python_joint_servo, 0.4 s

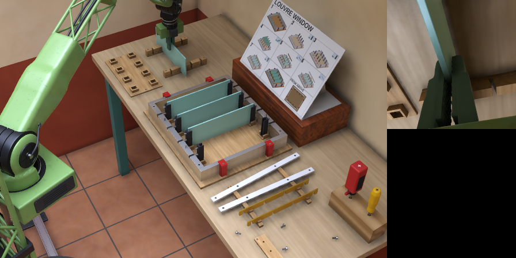R joints -16 62 75 0 43 -56, 1001 262 51, 0 0 -100, 95 -31 0, 5. Torso joints 749. Base. Camera -417 -1197 1493, 53 50 -69, 68 -73 -1
arm.servo_j([-0.271, 1.082, 1.316, 0.002, 0.745, -0.985])
arm.gripper.move(0.005)
torso.move(0.749)
base.move(0.000, 0.000, 0.000)

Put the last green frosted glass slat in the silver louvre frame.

arm.servo_j([-0.271, 1.058, 1.319, 0.002, 0.763, -0.984])
arm.gripper.move(0.000)
